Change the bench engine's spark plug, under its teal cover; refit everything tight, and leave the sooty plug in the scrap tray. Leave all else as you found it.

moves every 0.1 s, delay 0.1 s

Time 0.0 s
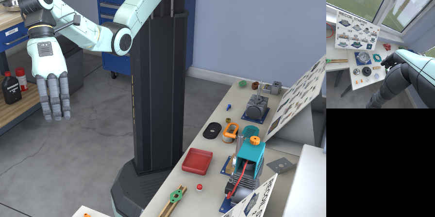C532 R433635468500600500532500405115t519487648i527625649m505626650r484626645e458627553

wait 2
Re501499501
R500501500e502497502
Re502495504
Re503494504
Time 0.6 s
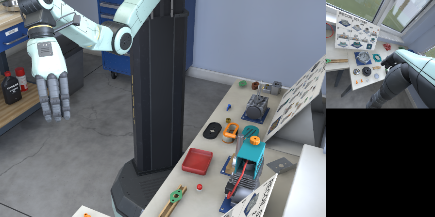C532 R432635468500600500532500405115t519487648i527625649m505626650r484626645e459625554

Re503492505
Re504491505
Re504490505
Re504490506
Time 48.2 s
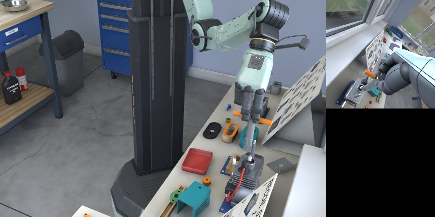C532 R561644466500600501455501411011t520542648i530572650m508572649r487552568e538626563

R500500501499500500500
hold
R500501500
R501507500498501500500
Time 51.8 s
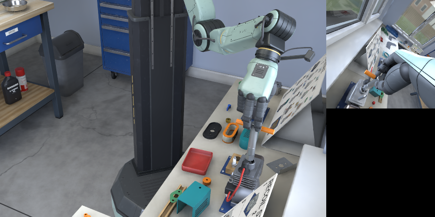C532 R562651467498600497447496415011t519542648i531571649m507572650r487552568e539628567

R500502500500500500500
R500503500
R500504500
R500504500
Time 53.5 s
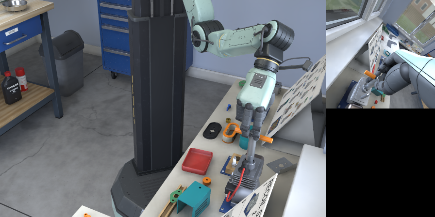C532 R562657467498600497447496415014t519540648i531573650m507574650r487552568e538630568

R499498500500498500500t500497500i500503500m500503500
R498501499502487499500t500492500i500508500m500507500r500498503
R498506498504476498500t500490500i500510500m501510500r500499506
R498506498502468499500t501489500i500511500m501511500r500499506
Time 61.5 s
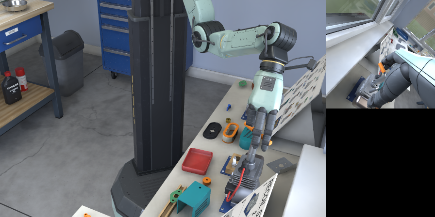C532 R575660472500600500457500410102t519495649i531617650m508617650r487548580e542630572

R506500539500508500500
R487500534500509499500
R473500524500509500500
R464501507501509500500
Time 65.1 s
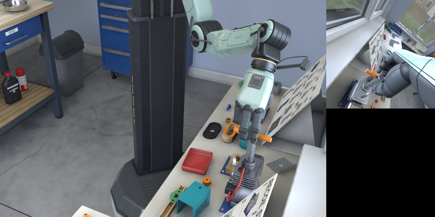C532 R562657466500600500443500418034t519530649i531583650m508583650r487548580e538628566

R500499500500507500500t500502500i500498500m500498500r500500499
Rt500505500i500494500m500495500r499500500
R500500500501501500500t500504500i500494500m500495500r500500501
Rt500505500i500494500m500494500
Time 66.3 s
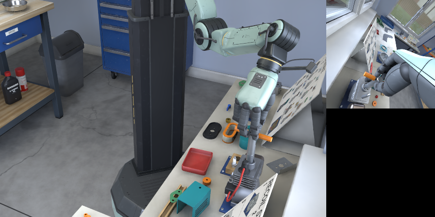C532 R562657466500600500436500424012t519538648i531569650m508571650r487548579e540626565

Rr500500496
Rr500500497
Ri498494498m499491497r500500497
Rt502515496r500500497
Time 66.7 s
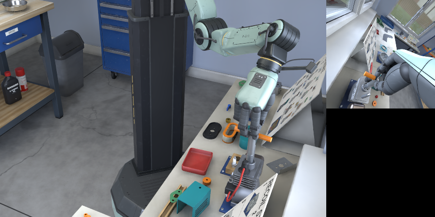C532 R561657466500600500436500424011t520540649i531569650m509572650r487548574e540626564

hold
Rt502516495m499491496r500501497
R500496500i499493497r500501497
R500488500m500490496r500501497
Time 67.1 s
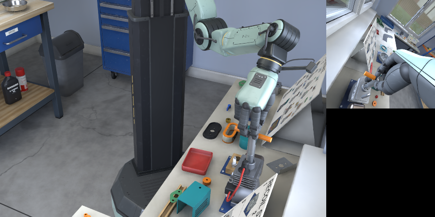C532 R561657466500600500436500424011t520540649i531569650m508571650r487549571e540626564

R500479500t502518494i499492497r500501498
R500474501t502519494m500489495r500501498
R496475507r500502499
R489479516i498492497
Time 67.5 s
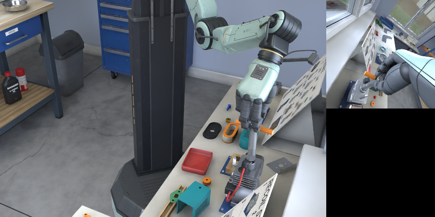C532 R561647467500600500436500423011t520540649i531569650m509572650r487550568e541625563

R484490527500498500500m499488495
R483501536500494500500
R488512541500486501500
R497518543500478501500
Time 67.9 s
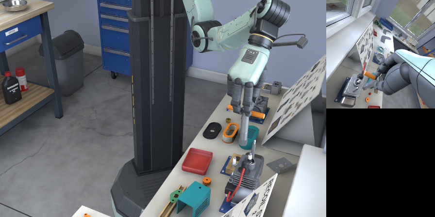C532 R555645480500600499441500419011t520540649i531569650m508571650r487552568e534635575

R504523543501475500500
R506525540501476500500
R508528536501480500500
R510532531501486500500
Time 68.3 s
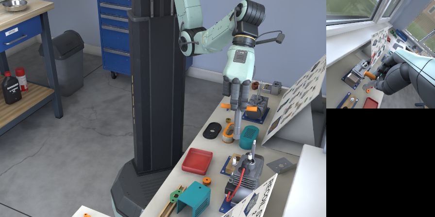C532 R556654496500600499470499404011t520540649i531569650m508571650r487552568e527644590

R513536527500492500500
R515539524500496499500
R513541518
R508540511
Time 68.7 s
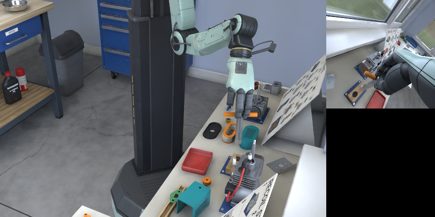C532 R562672510500600500485500401011t520540649i531569650m508571650r487552568e519650608

R504535506
R501527502
R500515500500500500500
R499505500
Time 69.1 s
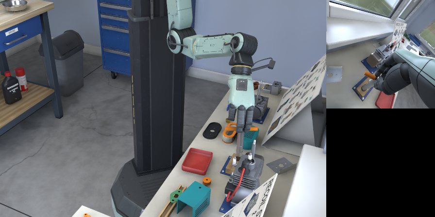C532 R564686512500600500485500401011t520540649i531569650m508571650r487552568e517650611

Rm499488494
hold
hold
R500500500500502501500
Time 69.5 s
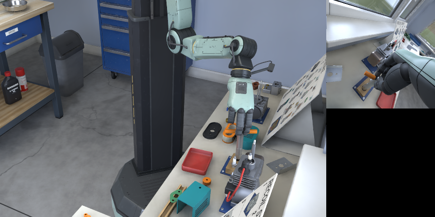C532 R564687512500600500485500401011t520540649i531569650m508571650r487552568e517651611

R501500500500505502500
R502499500499506502500
R502499500499505503500
R501500500500503502500
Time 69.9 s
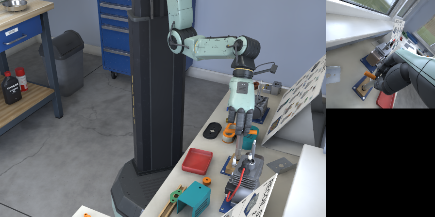C532 R564687512497600499478499402011t520540649i531569650m508571650r487552568e519650610

R501501500
R500502500
R500502500
R499502500
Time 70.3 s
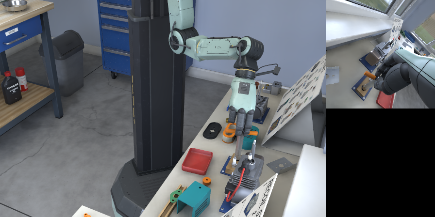C532 R564688512496600500477499403011t520540649i531569650m508571650r487552568e519650610

R500503500
R500505500
R500508501
R499509501
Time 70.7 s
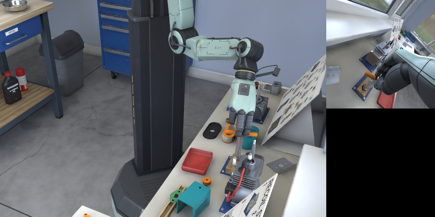C532 R565689512496600499477498403010t520540649i531569649m508571650r487552568e519650610

hold
R498509501
hold
Rt501519494i498493498m499488495
R498506502
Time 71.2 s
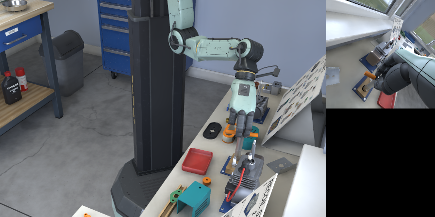C532 R565689511497600499477498403010t520540649i531568649m508570649r487552568e519650610

R498502502
R499498502
R499495501
R500494500
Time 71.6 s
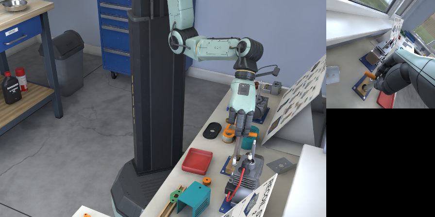C532 R564688512496600500477499403011t520540649i531569650m507570650r487552568e519650610

hold
R500498500
hold
hold
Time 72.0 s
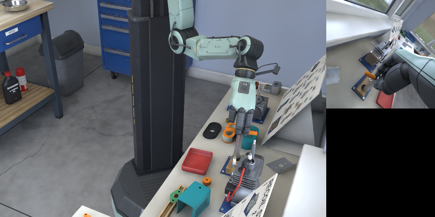C532 R564687512496600499477499403011t520540649i531569650m507570650r487552568e519650610

R500500500499501499500
R499499501497501497500
R499500501497500496500t500519494m500488494
R500501500
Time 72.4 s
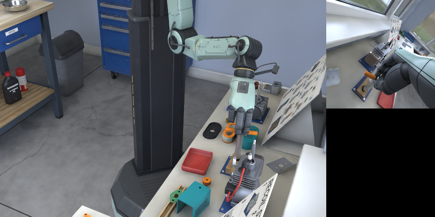C532 R564687512499600497476497403011t520540649i531569650m507570650r487552568e518650611

R500502500
R500503500
R500503500
R500503500
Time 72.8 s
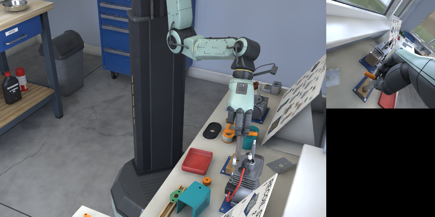C532 R564688512500600496476497403011t520540649i531569650m508571650r487552568e517651612

R500504501
R500507501
R500507500
hold
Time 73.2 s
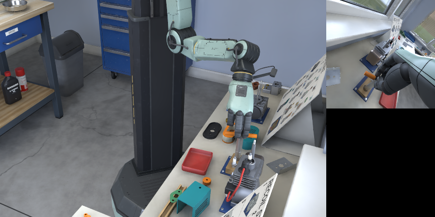C532 R564691512500600496476497403011t520540649i531569650m508571650r487552568e517651612

hold
hold
R500500500500504500500
R500501500500508500500
R501502500500509500500
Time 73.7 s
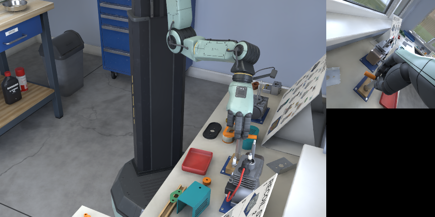C532 R564691512500600496472497404011t520540649i531569650m508571650r487552568e518650612

R500503500500509500500
R500503499500509501500
R500503500500508501500
R500502500500508500500t499519494i499494498
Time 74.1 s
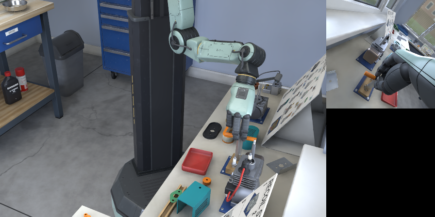C532 R564693512499600496459496409011t520540649i531569650m508571650r487552568e520650609

R500502500500508500500t499515495i499495498m500490495
R500501500500505500500t500505499i500498500m500497499
Rt501500500i500501500m499500500
Rt500499500m499500500
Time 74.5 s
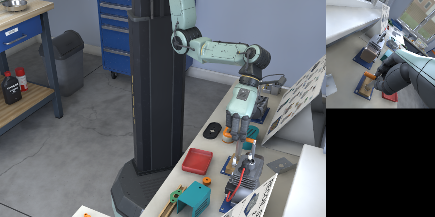C532 R564694512499600496451496413011t520539649i531569650m508571650r487552568e522649608

Ri500501500m500501500
Rt500499500i500501500
Rt500498500i500503500m501503500
R500500500t500494499i500509499m500507499r500499503
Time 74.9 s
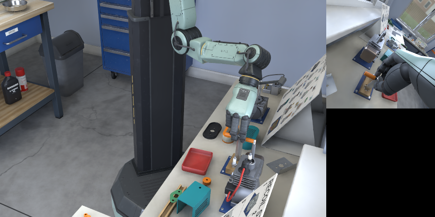C532 R564694512499600496451496413015t520537649i531571650m508573650r487552568e522649608

Rm500508499r500499506
Rt500498500i500505500m500504500r500499506
R500498500r500499507
R500490500r500499506
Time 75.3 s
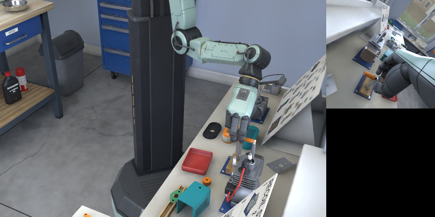C532 R564694512499600497451496413028t520532649i531579650m508580650r487550574e522649608

R499482500m500499500r500498505
R499480501
R499483501t499500500
R500490500
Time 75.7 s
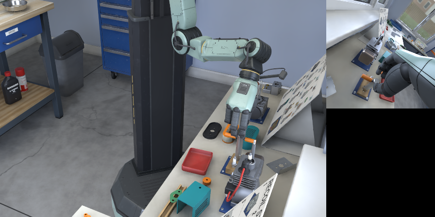C532 R564686512499600496451496413026t520533649i531579650m508579650r487548580e522649607

hold
R500500500
hold
hold
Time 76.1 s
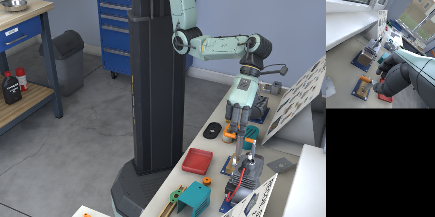C532 R564685512499600496451496413026t519533649i531579650m508579650r487548580e523649607

Rt500495501i499507502m500496497
Rt500482502i497522503m498482483
Rt500466501i495534501m499473461
Rt500462498i492536497m500479453
Rt500471497i493525496m501494461
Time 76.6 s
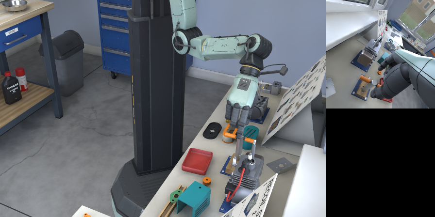C532 R564685512499600497451496413061t519502651i526613652m507552611r487548580e523649607

Ri494512497m501501479
Rm501501492
Rm500500497
R500498499500499500500t500501500i499499500
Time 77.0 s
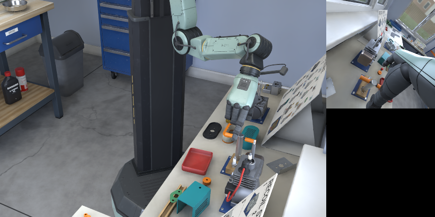C532 R564685512499600497451496413082t519488648i520625649m508553591r487548580e523649607

R499489493500494500500t500504501i499496501m500500499
R499480486501488500500t501508501i500493501
R498473481502484500500t500510501i500490501
R498469477502482500500t500511500i500490500
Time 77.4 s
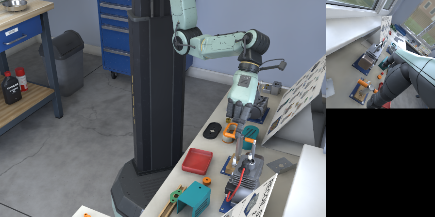C532 R564677507499600498466498406070t520495649i520616650m508553590r487548580e523649604

R498471474501481499500t500510500i500490500
R499476472501482499500t500510500i500490500
R498483469501483500500t500511500i500489500
R497488466500484500500t500511500i500489500
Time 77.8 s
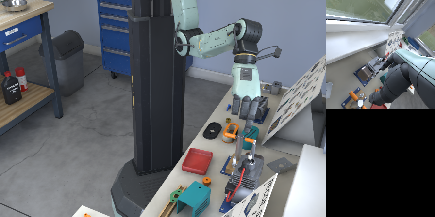C532 R563666494500600500493500400050t520508649i519603650m508553590r487548580e524645593

R497493464500485500500t500510500i500489500
R498497462499486500500t500510500i500490500
R497499460499487499500t500510500i500489500
R497500461500487499500t500509500i501489500
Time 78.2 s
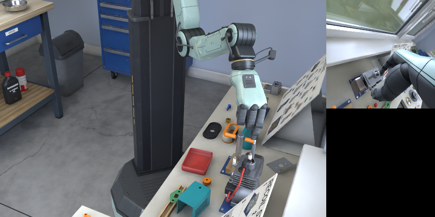C532 R562664479499600500513500401033t520519649i520591650m508553589r487548580e525642584

R498500467499488500500t500509500i501489500
R498500475499491500500t500499500i500499500
R499500487t500506499i500494499m500500499r500500499
R500502497t500501500i500499500m500500501r499500500
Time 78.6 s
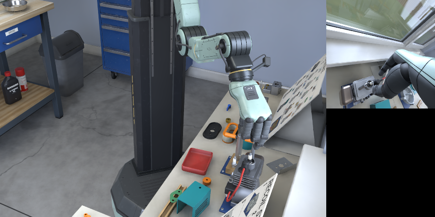C532 R561664466500600500529501404022t519526649i520582650m508553589r487548580e524636571

R501509501t500506500i500496500r500500501
R501517501t500504500i500497500m500500501r500500501
R500523500t500505500i500496500
R500525500t500505500
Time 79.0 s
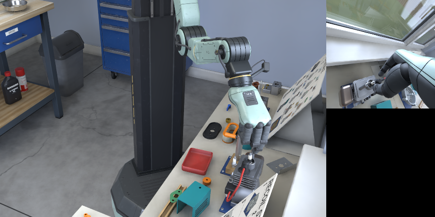C532 R561669466500600500529500404014t520532649i521578650m508553590r487548580e524636572

R500522500t500502500m500500499r500500499
R500516501t500507498i501494498m500500497r500500497
R500509501t500502500i500498500m499500500r500501500
Rt500503500i500497500m500500501r500500501
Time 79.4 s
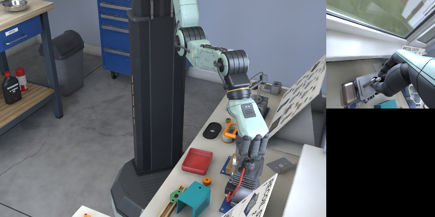C532 R561678466500600500529500404005t520539648i521573649m508553588r487548578e523637574

Rt500501501i500500501
Rt500503500i500497500
Rt500504500i501497500
Rt500504500i501496500
Rt499504500i500497500
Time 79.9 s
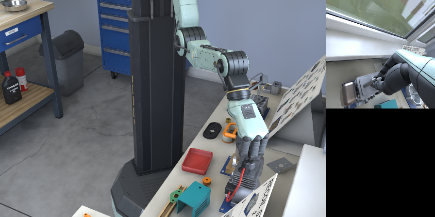C532 R561678466500600500529500404001t520541648i522571650m508553590r487548580e523637574

Rt499504500i499501500
Rt500503499i500497499
Rt501509497i501491497m500500497r500500497
Rt502514495i503484495m500499496r500500496
Rt502514495
